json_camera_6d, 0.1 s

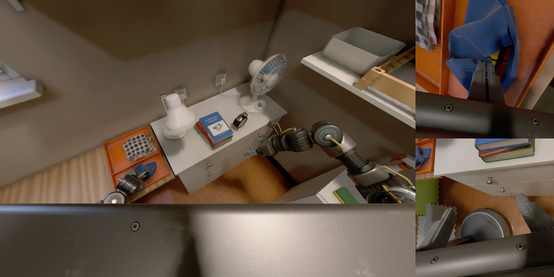R 209 48 671, -60 21 77, 65 -43 62, 90. L -392 221 795, -26 9 96, 45 89 4, 1. Base. Head 0 58. Camera 844, 0 -53 -85
{"right": {"position": [0.209, 0.048, 0.671], "rotation": [-0.458, -0.880, -0.122, 0.655, -0.427, 0.623], "gripper": 0.090}, "left": {"position": [-0.392, 0.221, 0.795], "rotation": [0.854, -0.442, 0.273, 0.451, 0.892, 0.035], "gripper": 0.001}, "base": [0.000, 0.000, 0.000], "head": [0.000, 1.014]}

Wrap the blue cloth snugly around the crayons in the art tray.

{"right": {"position": [0.209, 0.048, 0.671], "rotation": [-0.458, -0.880, -0.122, 0.655, -0.427, 0.623], "gripper": 0.090}, "left": {"position": [-0.392, 0.221, 0.795], "rotation": [0.854, -0.443, 0.274, 0.451, 0.892, 0.035], "gripper": 0.001}, "base": [0.000, 0.000, 0.000], "head": [0.000, 1.013]}
